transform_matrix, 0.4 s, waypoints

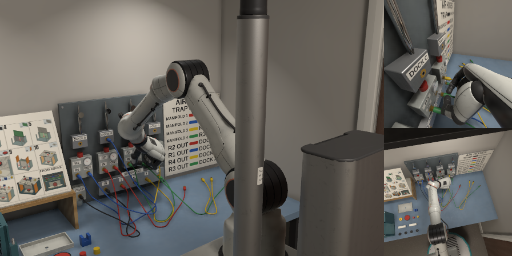R 833 -165 132, 54 3 -84, -11 -99 -11, 0, tips 25 52 155, 26 79 157, 10 64 89, -14 61 79, -31 59 72. Base. Camera -507 652 689, 75 -61 -25, -63 -77 -1
matrix: 0.833 -0.105 0.543 0.833 -0.148 -0.988 0.035 -0.165 0.533 -0.109 -0.839 0.132; gripper: 0.000; thumb: 0.025 0.052 0.155; index: 0.026 0.079 0.157; middle: 0.010 0.064 0.089; ring: -0.014 0.061 0.079; little: -0.031 0.059 0.072
base: 0.000 0.000 0.000

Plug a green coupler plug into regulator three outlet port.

matrix: 0.830 -0.131 0.542 0.841 -0.169 -0.985 0.020 -0.166 0.532 -0.109 -0.840 0.133; thumb: 0.026 0.065 0.149; index: 0.028 0.067 0.151; middle: 0.010 0.064 0.090; ring: -0.015 0.061 0.079
